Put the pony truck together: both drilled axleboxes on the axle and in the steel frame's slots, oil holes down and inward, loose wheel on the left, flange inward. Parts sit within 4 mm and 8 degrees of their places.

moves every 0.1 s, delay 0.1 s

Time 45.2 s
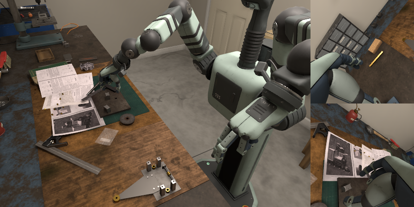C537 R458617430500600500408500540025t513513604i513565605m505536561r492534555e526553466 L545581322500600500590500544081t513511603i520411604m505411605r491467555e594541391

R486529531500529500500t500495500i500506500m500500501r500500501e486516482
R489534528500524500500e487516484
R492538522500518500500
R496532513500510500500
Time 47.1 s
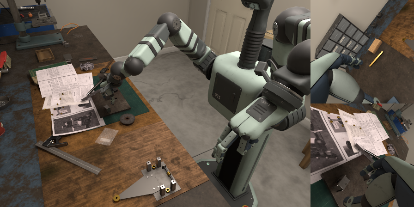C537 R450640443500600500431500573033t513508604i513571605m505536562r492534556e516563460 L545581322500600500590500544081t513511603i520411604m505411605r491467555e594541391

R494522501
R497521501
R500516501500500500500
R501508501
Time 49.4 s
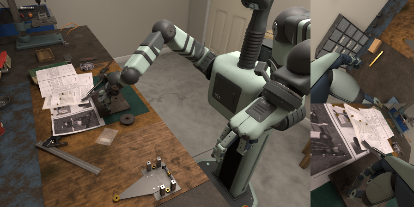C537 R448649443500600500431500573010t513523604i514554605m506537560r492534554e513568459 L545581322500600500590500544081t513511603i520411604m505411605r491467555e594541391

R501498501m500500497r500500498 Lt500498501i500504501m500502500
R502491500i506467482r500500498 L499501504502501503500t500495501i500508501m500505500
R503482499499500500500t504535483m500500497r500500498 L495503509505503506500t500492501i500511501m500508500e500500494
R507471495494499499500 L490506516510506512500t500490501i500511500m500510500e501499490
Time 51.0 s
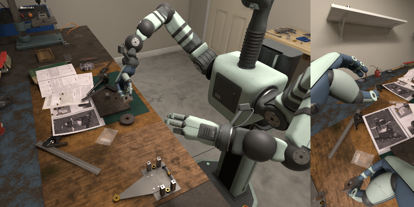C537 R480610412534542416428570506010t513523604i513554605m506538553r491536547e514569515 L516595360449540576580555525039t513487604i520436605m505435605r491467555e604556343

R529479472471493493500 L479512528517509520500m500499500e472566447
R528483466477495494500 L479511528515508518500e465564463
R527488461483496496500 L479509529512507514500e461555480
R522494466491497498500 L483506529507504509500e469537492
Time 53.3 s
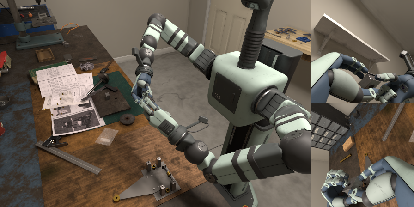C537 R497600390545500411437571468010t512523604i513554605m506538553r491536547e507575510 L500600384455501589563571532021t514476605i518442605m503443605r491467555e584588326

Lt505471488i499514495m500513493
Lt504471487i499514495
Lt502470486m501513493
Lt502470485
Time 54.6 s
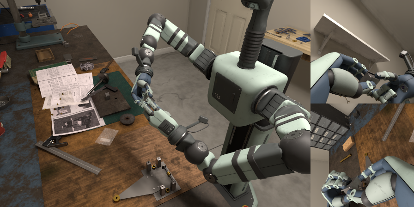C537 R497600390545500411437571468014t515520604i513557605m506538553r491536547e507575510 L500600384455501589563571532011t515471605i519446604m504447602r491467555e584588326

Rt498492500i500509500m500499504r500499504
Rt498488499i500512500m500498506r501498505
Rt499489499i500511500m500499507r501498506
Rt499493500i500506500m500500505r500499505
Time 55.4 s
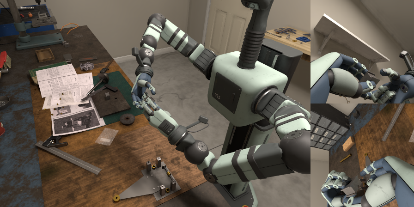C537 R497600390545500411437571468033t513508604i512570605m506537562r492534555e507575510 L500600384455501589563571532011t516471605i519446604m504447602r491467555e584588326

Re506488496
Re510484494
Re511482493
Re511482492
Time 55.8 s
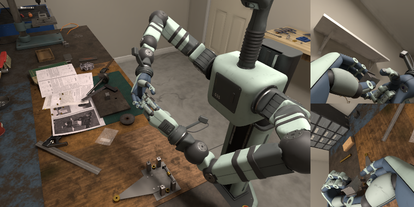C537 R497600390545500411437571468033t513508604i512570605m506537562r492534555e511569508 L500600384455501589563571532011t516471605i519446604m504447602r491467555e584588326

Re511482491
R499500505
R495500511e505498505
R488500523500498502500e503505515 L502499498
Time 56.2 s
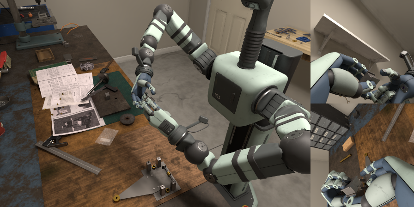C537 R496600391545500411437571468033t513508604i512570605m506537562r492534555e514564508 L500600384455501589563571532011t516471605i519446604m504447602r491467555e584588326

R481500534500494507500e501511524 L505499493
R477503538500489513500 L507501488495502500500
R477507535500483519500 L507506485488504501500
R479509530500480522500 L505510484482505501500
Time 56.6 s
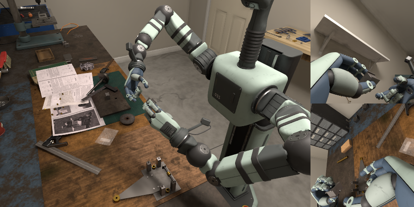C537 R488602405555507417432562461033t513508604i512570605m506537562r492534555e514569517 L502601380456505590564572527011t516471605i519446604m504447602r491467555e588586325

R479508529500479523500 L503512488477505501500
R479508530500479523500 L502512492474506502500
R479508531499479523500 L502512494474506502500
R478507530499479523500 L502513494474506501500
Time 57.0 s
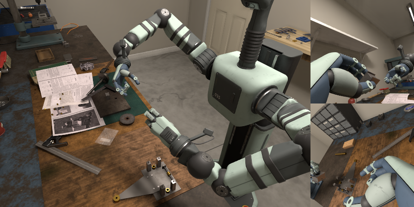C537 R480606416570526434430541442033t513508604i512571605m506537562r492534555e513572517 L503606375462531587563578500011t516471605i519446604m504447602r491467555e590582326

R478507528500479523500 L502513495474506501500
R480507527500479523500 L502513495474507501500
R481508527500479523500 L502513495474507502500
R482508529500479523500 L502513495473506502500
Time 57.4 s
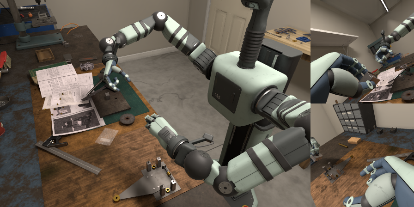C537 R470610430574553459444516419033t513508604i512571605m506537562r492534555e508574512 L504614372470564570560570461011t516471605i519446604m504447602r491467555e589572332

R483508529500479523500 L502513495473506502500
R483508530499479523500 L502513496474506501500
R482508529499479523500 L502513496474506501500
R482508529500480522500 L502513496474506501500
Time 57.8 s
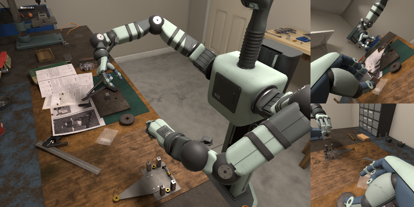C537 R461615444561577480469500405033t513508604i512571605m506537562r492534555e504578508 L504621369473586543553551432011t516471605i519446604m504447602r491467555e586562342

R482509530500480522500 L502515496474507501500
R483509530500479523500 L502520497477506501500
R485508527500481521500 L501527498481504501500
R493505516500489513500 L500523498488503501500
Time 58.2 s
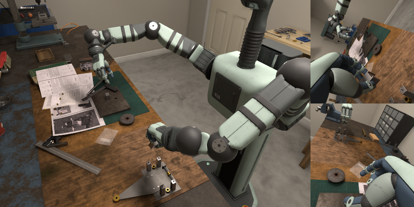C537 R452620457536593494500494400033t513508604i512571605m506537562r492534555e501583505 L504629367474596512546523414011t516471605i519446604m504447602r491467555e581556355

L501511498
R502498499 L502502499
hold
hold
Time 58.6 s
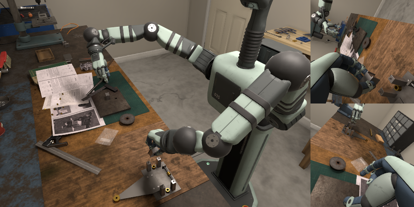C537 R450620460529596496506494400033t513508604i512571605m506537562r492534555e500583506 L504634366474596506544517412011t516471605i519446604m504447602r491467555e579556356

R500504503501500502500
R498511508501501506500 L502501501
R494521515502502511500 L503503500500499500500
R490531522503503517500e506486497 L504505500
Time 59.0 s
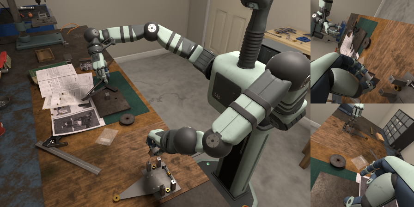C537 R448624462523597497506496400033t513508604i512571605m506537562r492534555e501582506 L504635366474596506544517412011t516471605i519446604m504447602r491467555e579556356

R490532523503503517500e508482494 L503504500
R493524519502502514500e506485493 L503504500
R496514512501502509500
R499506505
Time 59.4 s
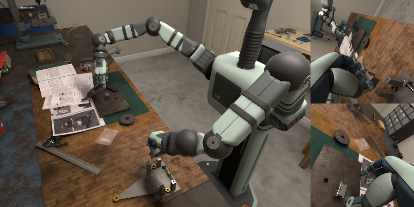C537 R443636471502600500503500400033t513508604i512571605m506537562r492534555e504575504 L505637366474596506545517412011t516471605i519446604m504447602r491467555e579556356

hold
hold
hold
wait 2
R503498499 L502499499
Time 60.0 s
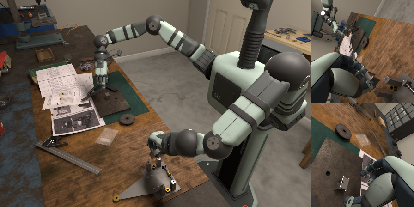C537 R443637471500600500502500400033t513508604i512571605m506537562r492534555e504575503 L505637366474596506545517412011t516471605i519446604m504447602r491467555e579556356

hold
hold
R502499499
hold
R502499499500499500500 L501500499499500500500
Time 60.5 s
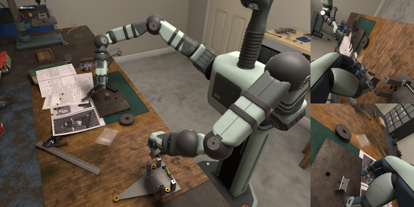C537 R443637471500600500502500400033t513508604i512571605m506537562r492534555e505574503 L505637366474596506545517412011t516471605i519446604m504447602r491467555e579556356

R502501498500496500500 L501503499498502499500
R502504497500492500500 L501506499497505497500
R504508496500484500500 L500508499497506495500
R505511495500479501500 L499507498497506495500
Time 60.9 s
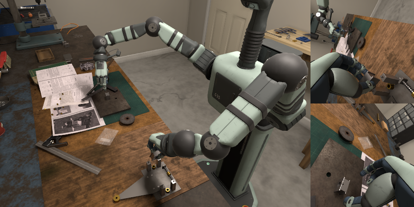C537 R444639470501600500515500401033t513508604i512571605m506537562r492534555e502580504 L505639365478598503540512409011t516471605i519446604m504447602r491467555e576558357

R505517496500482501500 L500504499498504497500
R505521497500487500500
R504519498500493500500
R503515499
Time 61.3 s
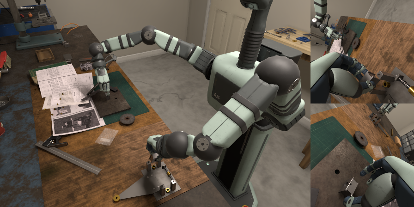C537 R445646469500600500534500406033t513508604i512571605m506537562r492534555e499587504 L505640365481598502537509408011t516471605i519446604m504447602r491467555e574559357

R503508499
hold
hold
hold
R502499500t500505500i500496500 L501500499
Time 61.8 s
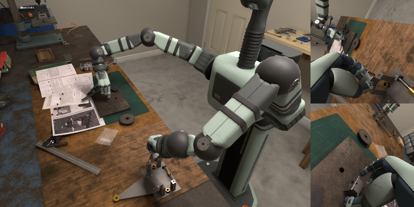C537 R445649469500600500535500406033t513508604i512571605m506537562r492534555e498589503 L505640365481598502537509408011t516471605i519446604m504447602r491467555e574559357

Rt500506500i500494500 L501501499
L501501499
Rt500505500i500495500 L501501499
Ri500495500 L501501499
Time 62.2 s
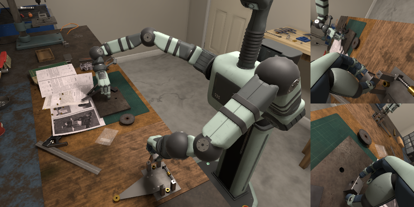C537 R445649469500600500535500406024t513514604i512565605m506537562r492534555e498589503 L504641365481598502537509408011t516471605i519446604m504447602r491467555e574559356

Rt500504500i500495500 L502502500
Ri500495500
Rt500503500i500495500 L501500501
Rt500503500i500495500
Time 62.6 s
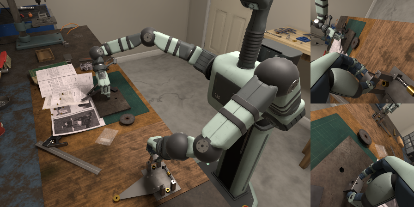C537 R445649469500600500535500406018t513517604i513559605m506537562r492534555e498589503 L504642365481598502537509408011t516471605i519446604m504447602r491467555e574560356

Rt500503500i500495500 L500500502
Rt499504500i500495500 L500500502497500498500
Ri501495500 L501500503493500496500
Rt500505499i501494498 L502500503491500496500
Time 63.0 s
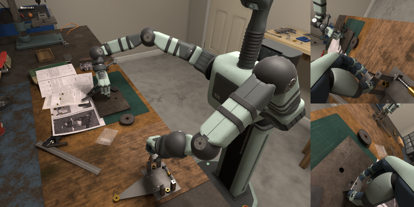C537 R445649469500600500535500406014t512519604i512555606m506537562r492534555e498589503 L504642366484599498537504407011t516470605i519446604m504447602r491467555e572559360

Rt502517496i503483494m500500498r500500498 L503500503492500496500
Rt504528489i505473487m500500497 L502499502495499493500
Rt504532487i506471485r500500497 L500500500499499491500
Rt504532486i506470484m500500497 L499500499502500490500
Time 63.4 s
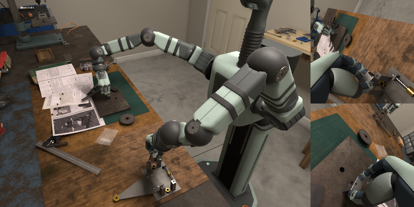C537 R445649469500600500535500406011t513521604i513553605m506537560r492534554e498589503 L504642367492599490538494408011t516471605i519446604m504448602r491467555e571557364

Rr500500498 L499500499504502491500
Rm500500497r500500498 L500500499504503492500
Rr500500498 L500499499503504494500
L500499500502504496500
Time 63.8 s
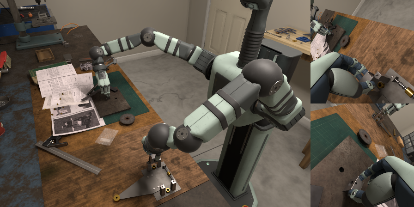C537 R445649469500600500535500406011t513522604i513553605m506537556r492534551e498589503 L504642366506600495533494406011t516470605i519446604m504448602r491467555e567564359

Rm500500498r500500498 L500499500501504498500
L501500499501501498500
L501501499501498498500
Rm500500498r500501498 L501501498501497499500
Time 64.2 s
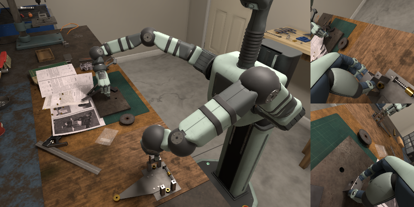C537 R445649469500600500535500406011t513522604i513553605m506537555r492534549e498589503 L503643366509600497532494405011t516471605i519446604m504448601r491467555e566566357

L501501499501497500500
L501502499500497501500
L501503499499497502500
Rm500501499r500501499
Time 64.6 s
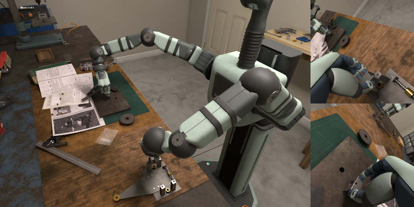C537 R445649469500600500535500406011t513522604i513553605m506537553r492535547e498589503 L503644366508600497536494407011t516470605i519446604m504447602r491467555e566566357

hold
hold
hold
L501502499
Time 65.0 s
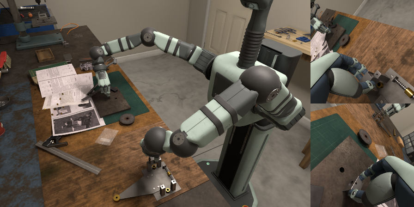C537 R445649469500600500535500406011t513522604i513553605m506538552r492536546e498589503 L503644366508600497536494407011t516470605i519446604m504447602r491467555e566565357

L501505499
L501506499
L501506499
L501505499
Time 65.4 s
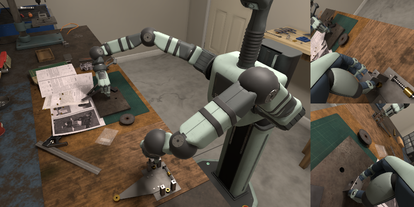C537 R445649469500600500535500406011t513522604i513553605m506538552r492536546e498589503 L503646366508600497536494407011t516470605i519446604m504447602r491467555e565566357

L501505499
L501506499
L502506499
L502505499
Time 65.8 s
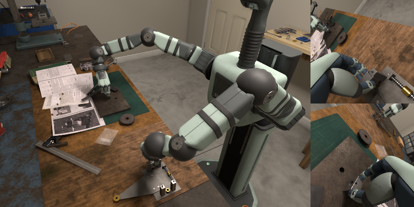C537 R445649469500600500535500406011t513522604i513553605m506538552r492536546e498589503 L503648366508600497536494407011t516470605i519446604m504447602r491467555e564567357

L502504499
L502503499
hold
hold
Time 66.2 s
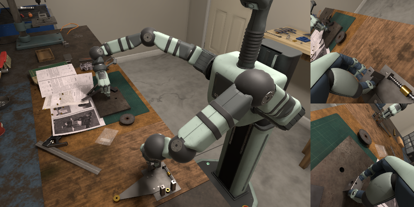C537 R445649469500600500535500406011t513522604i513553605m506538552r492536546e498589503 L503650366508600497536494407011t516470605i519446604m504447602r491467555e564568357

hold
R502491499 Lt500484494i499507498m500507497
R503482498500501499500 Lt501500500i500501500m500501500
R505472493500505495500 Lt500501500i500499500m500499500
R508467486500509490500
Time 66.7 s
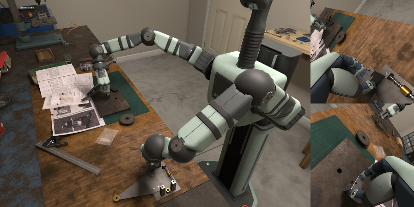C537 R445644468502600500533499406011t513522604i513553605m506538552r492536546e499587504 L503650366508600497536494407014t516472605i519445604m504446602r491467555e564568357

R513470478500514484500t504532485i507468483 L502495499t500500499i500499500m500499500
R518478473501518480500t504533485 L502487500t500501500
R520482471501520478500 L502473501502499501500t500505500i500496500m500496500
R520482471500521477500 L502464501506498501500t498511500i500490501m500489502
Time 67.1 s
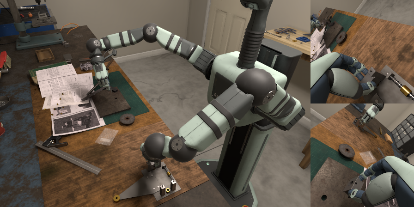C537 R450634460522597498514495401011t513522604i513553605m506538552r492536546e500584505 L503648366508600497536494407016t516473605i519443605m504445602r491467555e565567357

R520483472500521477500 L502466501514494501500t497514500i500488501m501487503
R520484472500521478500 L502473500521490501500i500492500
R520484472500521478500 L503478499524489501500t498506500i500497500m501496501
R520484472500521477500 L503480499525489502500i501501500m501500500
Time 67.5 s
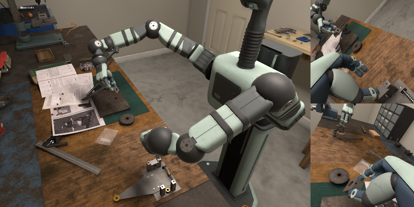C537 R458627448551585487482496402011t513522604i513553605m506538552r492536546e503580507 L503634367506599516544512411040t514485605i519432605m505433605r491467555e572567348

R520485473500521477500 L504480501525489502500
R520485473500520477500 L504480501525488502500i500503500m500502500
R519485473500520478500 L505480501524489502500i500502500m500502500
R519486474500521478500 L505481501524489502500m500502500
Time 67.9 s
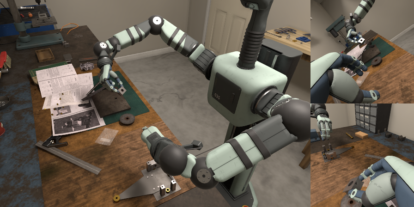C537 R468619434572561466451510414011t513522604i513553605m506538552r492536546e507576512 L504624368496584554558546433041t513487605i520434605m505433605r491467555e583577332

R521485473500521477500 L504482502525489502500
R523484472500521477500 L504482503525488502500
R523484472500521477500 L505482503525488501500
R523485473501521477500 L505482504525489502500
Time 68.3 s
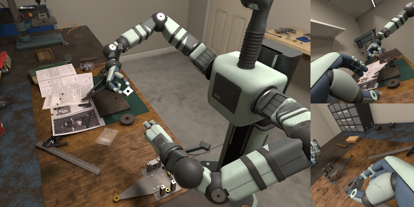C537 R477612421574536443433531432011t513522604i513553605m506538552r492536546e511574516 L505615370483559579566566464040t513487605i520435605m505434605r491467555e591584325

R523485474501521477500 L505482503524489502500
R523484474500521478500 L504482503524489502500
R524484473500521478500 L504482504525489502500
R525486470500520478500 L503483506524489502500
